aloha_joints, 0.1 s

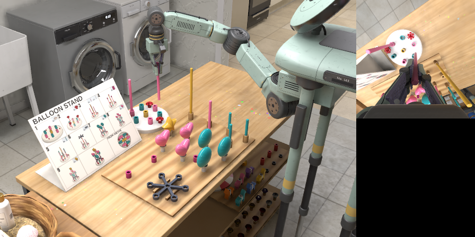R joints 28 112 -79 69 108 -107 76, 795 95 254, -1 1 -100, -50 -86 0, 8. Torso joints 607. Base. Camera -307 1350 1068, 52 -66 -54, -79 -62 -1
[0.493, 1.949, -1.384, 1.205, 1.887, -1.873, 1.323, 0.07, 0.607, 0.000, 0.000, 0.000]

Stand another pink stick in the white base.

[0.460, 1.914, -1.421, 1.131, 1.829, -1.843, 1.258, 0.00, 0.607, 0.000, 0.000, 0.000]
